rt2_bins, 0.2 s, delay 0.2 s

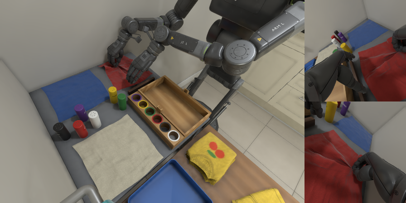R 458 -371 15, 0 0 -100, 100 0 0, 0, tips 16 53 119, 20 61 126, 4 55 124, -13 54 122, -28 55 109. L 453 -184 75, 0 -14 -99, -100 0 0, 96, tips 15 13 123, 21 -106 124, 4 -106 125, -12 -107 122, -28 -104 102. Base. Camera 817 289 608, -45 -43 -78, -76 64 8

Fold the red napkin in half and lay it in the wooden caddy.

0 128 128 133 128 124 128 255 128 128 128 128 128 128 128 128 128 128 128 128 128 128 128 128 128 128 128 128 128 0 128 128 128 128 128 128 128 128 128 128 128 128 128 128 128 128 128 128
